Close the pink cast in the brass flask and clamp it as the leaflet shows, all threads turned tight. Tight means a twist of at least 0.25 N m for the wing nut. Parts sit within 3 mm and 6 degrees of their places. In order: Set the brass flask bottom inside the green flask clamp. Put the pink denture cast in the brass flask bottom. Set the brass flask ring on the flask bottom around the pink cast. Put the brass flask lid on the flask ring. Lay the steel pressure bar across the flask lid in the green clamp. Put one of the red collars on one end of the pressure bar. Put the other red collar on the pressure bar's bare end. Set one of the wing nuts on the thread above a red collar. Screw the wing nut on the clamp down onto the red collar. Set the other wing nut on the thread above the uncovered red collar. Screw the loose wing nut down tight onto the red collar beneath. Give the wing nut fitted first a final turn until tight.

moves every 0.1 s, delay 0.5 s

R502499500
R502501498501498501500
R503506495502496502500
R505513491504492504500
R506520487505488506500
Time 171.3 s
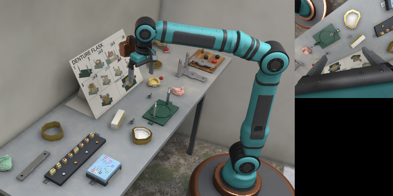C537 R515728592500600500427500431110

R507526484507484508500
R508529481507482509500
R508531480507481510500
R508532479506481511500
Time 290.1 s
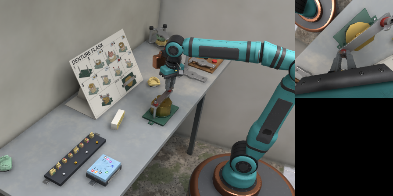C537 R552760621500600500408500462017

hold
R501499500500505500500
hold
R501499500500504500529
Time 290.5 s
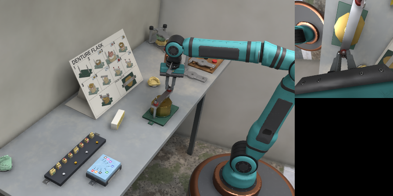C537 R552760621500600500400500506018

hold
hold
hold
hold
hold
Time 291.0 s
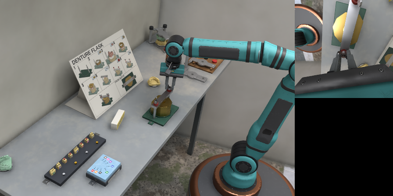C537 R552760621500600500400500509019

R501490499500498500500
R500480497500493500500
R497471492500479500500
R493469486500464500500
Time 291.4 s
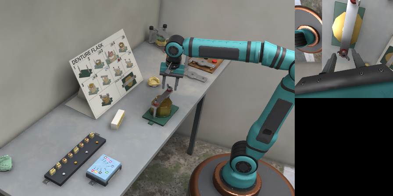C537 R552760621500600500401500512048

R490476481500450500500
R488484478500442500500
R488491477500438500500
R488496476500437500500
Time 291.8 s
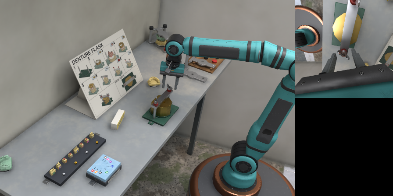C537 R552756621500600500400500508048

R488498476499437500500
R487499476499436500505
R487499476499436500500
R487499476500436500500
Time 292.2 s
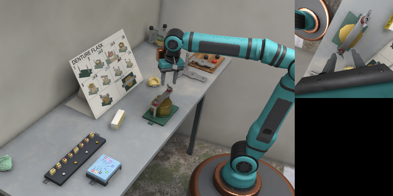C537 R548749615500600500412500453048

R487499476500437500500
R488500477500437500500
R488503477499437500500
R488507478499438500500
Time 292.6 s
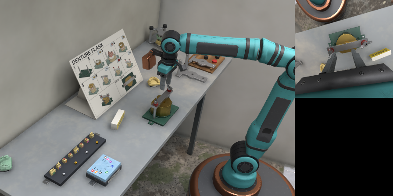C537 R544749607500600500465500406053

R489515480499446500500
R491522483499456500500
R495525489500470500500
R498524494500483500500
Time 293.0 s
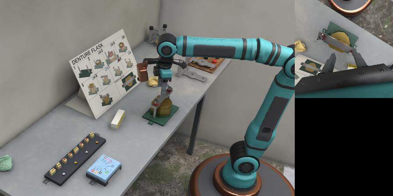C537 R539749599500600501537501407053

R500516497
R501508499
hold
hold
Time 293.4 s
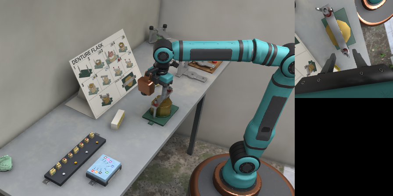C537 R535754593500600500583500444053

hold
R501499500500500500460
R501499500500499500460
R501499500500499500468
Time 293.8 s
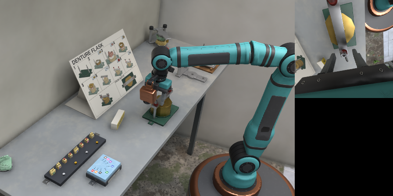C537 R535760592500600500588500453053

hold
hold
hold
R501499500500512501500
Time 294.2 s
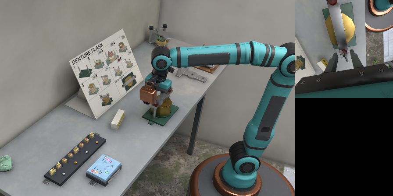C537 R535760592500600500588500453017

R501499500500534501500
R501499500500554501500
R501499500500566500500
R501499500500570501500
R501499500500572501500
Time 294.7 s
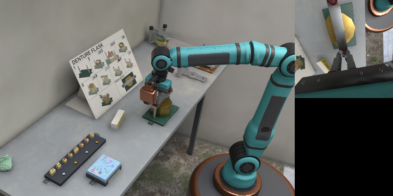C537 R535760592500600500588500452016

R501499500500572501500
R501499500500572501500
R501499500501572501500
R501499500501573500500
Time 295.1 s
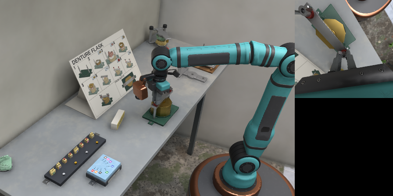C537 R535760592501600500540500408017

R501499500501573500500
R501499501500573500500
R501499501500573500500
R501499501500573500500
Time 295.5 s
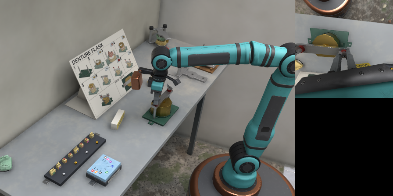C537 R535760592500600500462500408017

R501499501501573500500
R501499501501574500500
R501499501500568500500
R501499501500557500500
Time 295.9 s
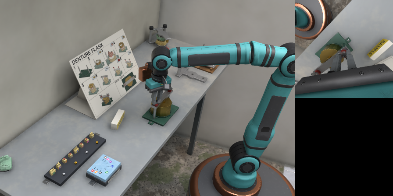C537 R535760592500600499407500464017

R501499501500540500500
R501499501500524500500
hold
hold
